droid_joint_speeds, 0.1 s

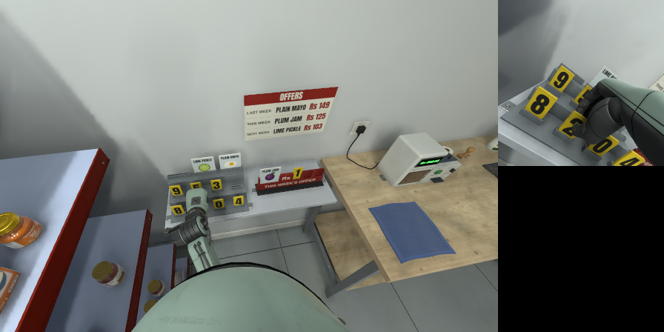R joints -24 -6 114 -21 -54 24, 581 163 82, 36 2 -93, 93 5 36, 19, tips 19 37 148, 28 75 150, 5 76 150, -16 76 145. Torso joints 774. Base. Head -6 49. Camera 108 -9 852, 65 -7 -75, -11 -99 0

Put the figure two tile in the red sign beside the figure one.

[0.00, 0.00, 0.00, 0.00, 0.00, 0.00, 0.85, 0.000, 0.021, 0.000, -0.005, -0.010, 0.000, 0.000, -0.010, 0.000, 0.000, 0.000, 0.000, 0.000, 0.000, 0.000, 0.00, 0.00, 0.00]
